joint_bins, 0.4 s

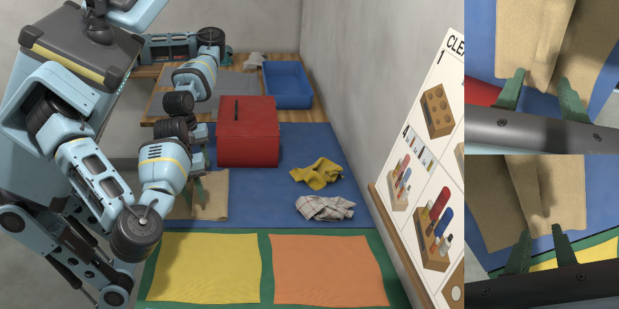R joints 75 42 -63 140 -129 108 172, 367 -162 55, 25 0 -97, 97 0 25, 28. L joints 122 14 -108 126 -111 80 24, 364 20 56, 24 -1 -97, -97 1 -24, 45. Torso joints 384. Base. Camera 473 -1208 769, 0 87 -48, 100 0 0

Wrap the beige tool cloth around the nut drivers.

161 154 143 93 191 115 54 66 132 124 148 97 173 128 92 157 127 128 128 128
